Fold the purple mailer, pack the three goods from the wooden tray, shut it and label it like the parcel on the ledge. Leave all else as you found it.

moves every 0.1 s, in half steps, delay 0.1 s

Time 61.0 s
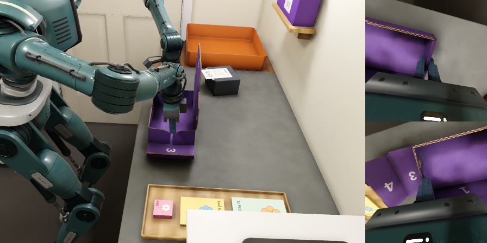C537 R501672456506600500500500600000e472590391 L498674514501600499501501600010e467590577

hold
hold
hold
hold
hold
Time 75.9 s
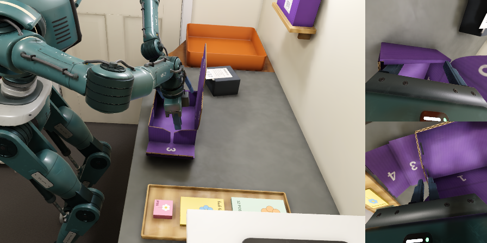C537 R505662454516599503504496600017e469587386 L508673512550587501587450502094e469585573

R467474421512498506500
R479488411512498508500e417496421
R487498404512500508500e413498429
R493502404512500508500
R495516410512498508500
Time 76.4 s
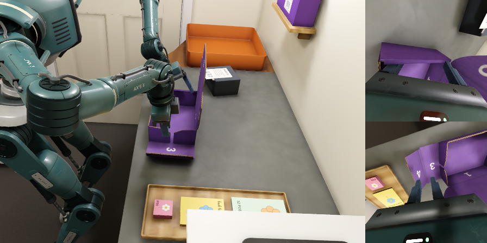C537 R496654433511598517503483599024e448584364 L508673512550587501587450502094e468585574

R497536422512498508500
R500564458512498506500
R504588494512500506500
R507600514510500508500
R507592520510498506500e533526519
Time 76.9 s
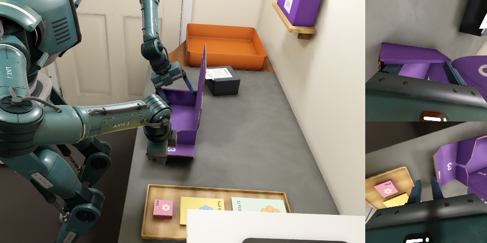C537 R494666418505595529503471596024e437590357 L508673512550587501587450502094e468585574

R507554538508498504500e533514519
R506506558504500502506e533500519
R506470560502500502500e522496513
R506454550504500500515e512490508
R506458546504500500500e512490508
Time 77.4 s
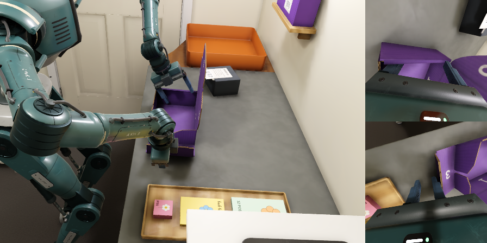C537 R494675430502594535503465594030e445593362 L508673512550587501587450502094e468585574

R506468552504500502500e522488513
R506474556e529490519
R506478556502500502511
R506488558502500500500
R506504560502500500500
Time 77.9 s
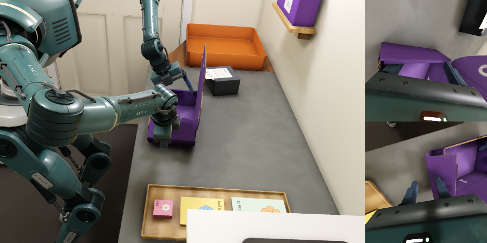C537 R495665443502593537504463593048e451590366 L508673512550587501587450502094e468585574

R506510560504500502500
R506512558
R506512554
R506514546
R505524526492500500497
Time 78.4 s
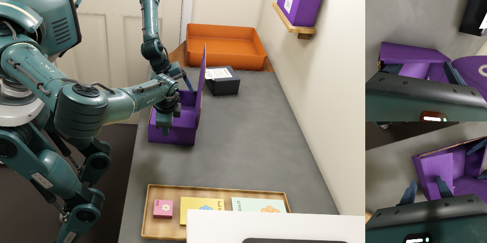C537 R495666458502592539504461592050e460592375 L508673512550587501587450502094e468585574

R504534508484500501492
R504536498476500503500
R502532496472500503489e532490543
R504524492468500503500e532482545
R502520494468500503490
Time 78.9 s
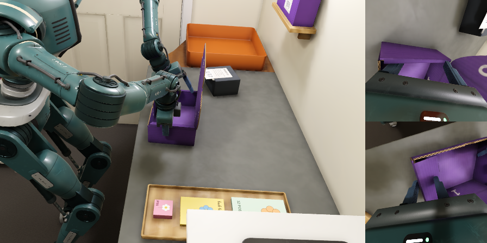C537 R496672460502597523504477597035e467592384 L508673512550587501587450502094e468585574

R502516490472500503490
R502510492478500503490
R502508492486500503490
R502506492494500502490
R502506492500498502490
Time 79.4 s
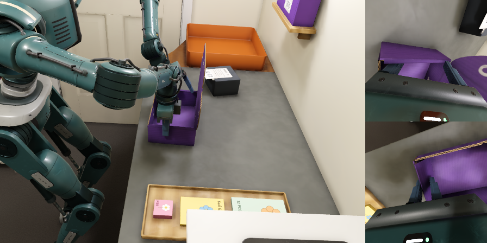C537 R496674458501600500505500600020e473589393 L508673512550587501587450502094e468585574

R502506494500498502490
R504506494498500502491
hold
hold
hold
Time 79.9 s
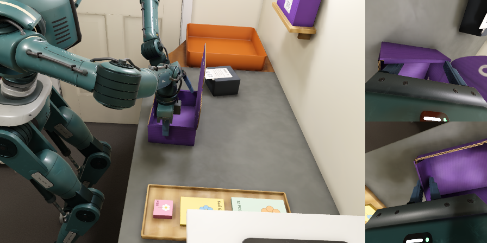C537 R496674458501600500505500600017e473589393 L508673512550587501587450502094e468585574

hold
hold
hold
hold
hold
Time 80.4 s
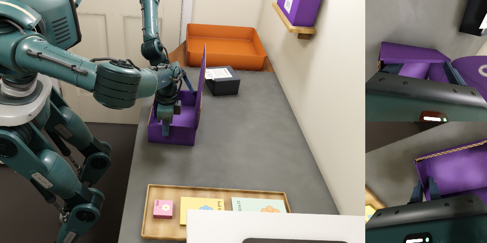C537 R496674458501600500505500600016e473589393 L508673512550587501587450502094e468585574

hold
hold
hold
hold
hold
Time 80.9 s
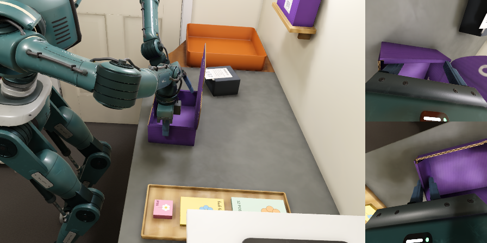C537 R496674458501600500505500600016e473589393 L508673512550587501587450502094e468585574

hold
hold
hold
hold
hold
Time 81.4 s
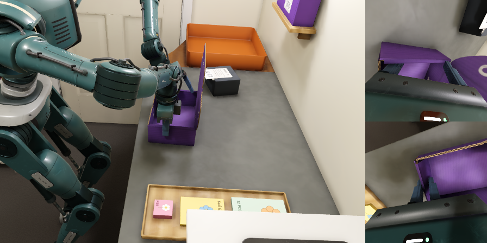C537 R496674458501600500505500600015e473589393 L508673512550587501587450502094e468585574

hold
hold
hold
hold
R502506498500498502490
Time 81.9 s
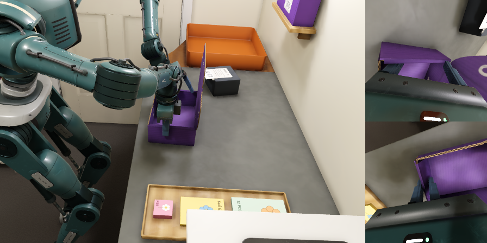C537 R496674458501600500505500600015e473589393 L508673512550587501587450502094e468585574

hold
hold
hold
hold
hold
